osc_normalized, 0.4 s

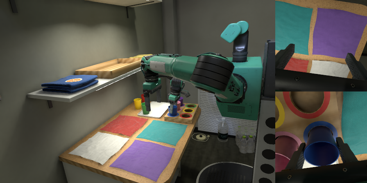R 443 39 71, 17 0 -99, 0 100 0, 63. L 398 404 259, 0 0 -100, 0 100 0, 110. Base. Camera -3 1168 601, 52 -80 -30, -85 -51 -10

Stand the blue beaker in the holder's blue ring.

[0.005, -0.001, 0.000, 0.000, 0.000, 0.000, -0.35, 0.000, 0.000, 0.000, 0.000, 0.000, 0.000, -1.00, 0.000, 0.000, 0.000]
